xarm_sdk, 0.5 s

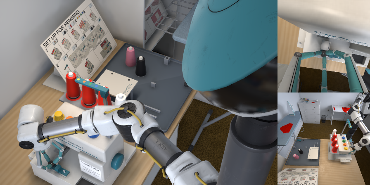R 694 -358 887, 0 -11 -99, -95 31 -3, 16, tips 0 -15 199, 13 7 200, -10 9 198. Base. Camera -52 288 2243, 34 -60 -72, -87 -49 0
arm.set_servo_cartesian([693.9, -358.2, 886.6, -178.1, -6.0, -108.4])
arm.set_gripper_position(78)
arm.move_thumb(0.0, -15.1, 199.2)
arm.move_index(12.9, 7.1, 199.6)
arm.move_middle(-10.3, 8.8, 198.0)
base.move(0.0, 0.0, 0.0)

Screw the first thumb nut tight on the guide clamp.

arm.set_servo_cartesian([693.6, -358.6, 883.1, -173.4, -0.1, -182.5])
arm.set_gripper_position(0)
arm.move_thumb(0.0, -3.9, 195.1)
arm.move_index(-2.6, -1.4, 193.5)
arm.move_middle(0.0, -0.5, 193.9)
base.move(0.0, -0.1, 0.0)
